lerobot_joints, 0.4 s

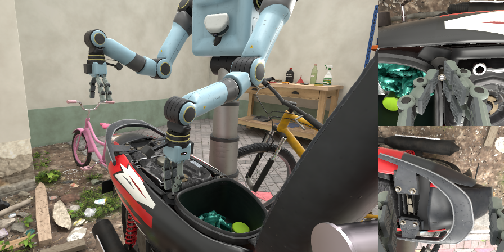R joints 29 0 86 0 -114 0, 515 -242 925, 0 0 -100, 0 -100 0, 104. L joints 29 1 48 7 -77 170, 511 221 720, -1 -11 -99, -14 -98 12, 7. Torso joints 536. Camera 946 732 1057, -68 -70 -22, -72 69 3
{"right_j1.pos": 29.2, "right_j2.pos": 0.0, "right_j3.pos": 85.9, "right_j4.pos": 0.0, "right_j5.pos": -114.4, "right_j6.pos": 0.0, "right_grip.pos": 100, "left_j1.pos": 29.1, "left_j2.pos": 0.6, "left_j3.pos": 48.2, "left_j4.pos": 7.3, "left_j5.pos": -77.5, "left_j6.pos": 169.8, "left_grip.pos": 7, "t1.pos": 536.0}

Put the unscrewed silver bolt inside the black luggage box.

{"right_j1.pos": 29.2, "right_j2.pos": 0.0, "right_j3.pos": 85.9, "right_j4.pos": 0.0, "right_j5.pos": -114.4, "right_j6.pos": 0.0, "right_grip.pos": 100, "left_j1.pos": 28.5, "left_j2.pos": 0.8, "left_j3.pos": 50.0, "left_j4.pos": 7.4, "left_j5.pos": -78.7, "left_j6.pos": 169.9, "left_grip.pos": 0, "t1.pos": 536.0}
